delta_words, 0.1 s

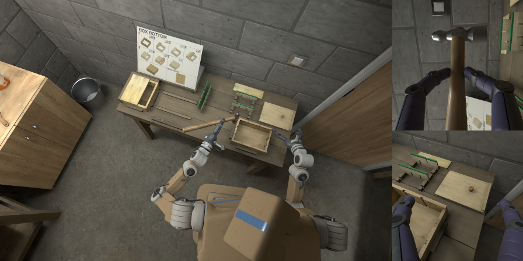R 495 1181 388, -1 57 82, 100 0 2, 126, tips 0 -75 146, 0 73 146. L 130 1109 415, 54 0 84, 0 100 0, 15, tips 0 16 145, 0 -16 146. Base. Camera 1385, -1 95 31, 100 1 0

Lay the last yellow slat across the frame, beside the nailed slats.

R right 0t500500500i500500500 L up 1 tipaway 0 close 15t500474486i500538477 B518502563
